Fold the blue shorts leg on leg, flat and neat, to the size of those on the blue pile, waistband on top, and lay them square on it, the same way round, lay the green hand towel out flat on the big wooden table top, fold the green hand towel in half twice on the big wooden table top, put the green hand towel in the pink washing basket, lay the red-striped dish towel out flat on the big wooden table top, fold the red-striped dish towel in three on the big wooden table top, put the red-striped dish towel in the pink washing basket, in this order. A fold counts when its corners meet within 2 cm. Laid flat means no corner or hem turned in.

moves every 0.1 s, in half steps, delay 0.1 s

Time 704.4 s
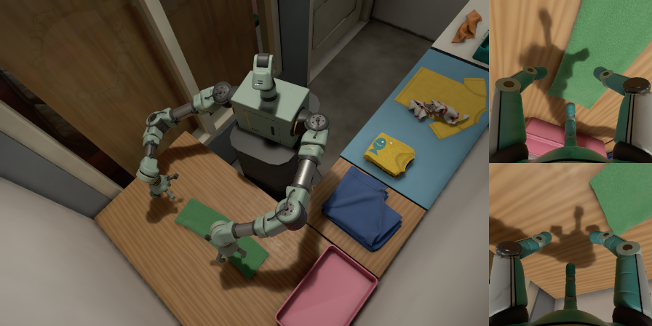C562 R348830387496600500491500400068t500458647i536521647m464521647e350779458 L431832312497599489477510597080t500548646i542476647m459476646e500754328

R485492550500460498500 L456496566501486506500
R487494551500460498500 L454496567501486506500
R487494551501460496500 L452496571501486506500
R488496549501462496500 L454496567501486506500
R488496545500466498500 L459498562501488506500
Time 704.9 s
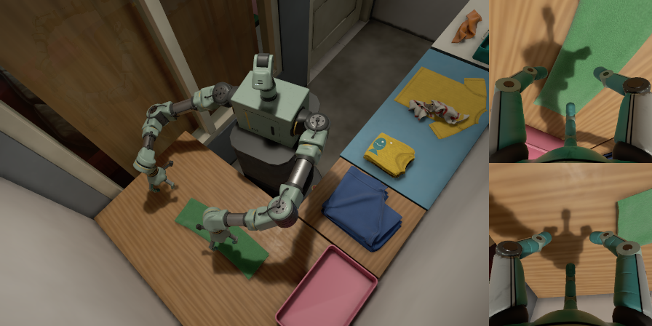C562 R344829398499600499522500402068t500458647i536521647m464521647e350778469 L421831327494599489466508594080t500548646i542476647m459476646e492754331

R492498535500474498500 L467498549501490506500
R496496526500482498500 L476496536
R498496514502490500500 L488496520500496502500
R501496506 L496496510
R502496502500498500500
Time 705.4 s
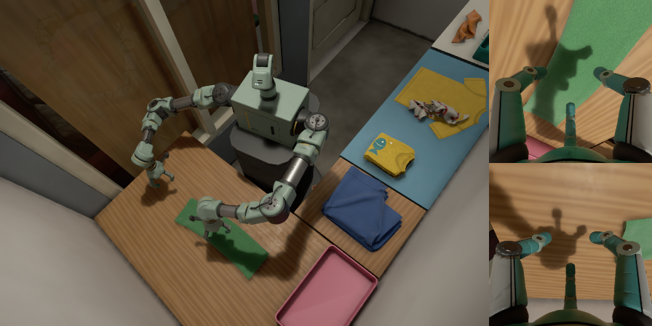C562 R342829404500600500538500407068t500458647i536521647m464521647e350777474 L414831335492599489461507592080t500548646i542476647m459476646e487755334

R504496501
hold
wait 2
L502498500
L502498498
R504496501
